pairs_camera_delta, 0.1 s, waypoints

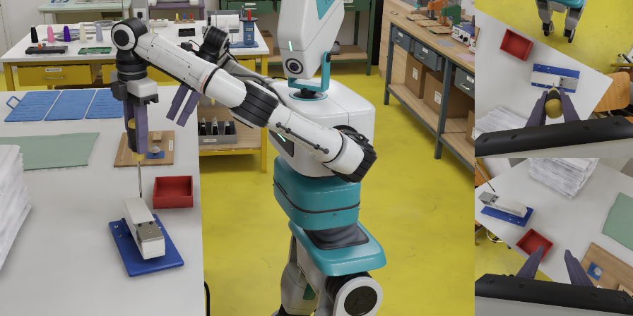R -177 -114 1773, -45 89 6, -53 -32 78, 55. L -228 -29 1402, 0 90 44, 63 34 -69, 29. Base. Camera 791, -1 -92 -39

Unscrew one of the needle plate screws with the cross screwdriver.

R: position x=+0 y=+0 z=+0 rotation rx=-0.1 ry=-0.7 rz=+0.1 | L: position x=-3 y=+17 z=-17 rotation rx=-2.2 ry=+18.0 rz=+7.7 grip=-19 | base forward=+0 left=+0 turn_left=+0.0
